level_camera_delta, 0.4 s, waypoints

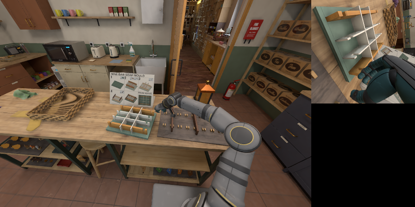R 42 516 547, 22 87 44, -97 13 22, 25, tips 13 21 104, 17 58 105, 3 58 105. Base. Head 5 39. Camera 646, 0 63 78, 100 0 0

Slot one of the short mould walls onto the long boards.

R667501499503495509501t500500500i500500500m500500500 B500500500 E499500
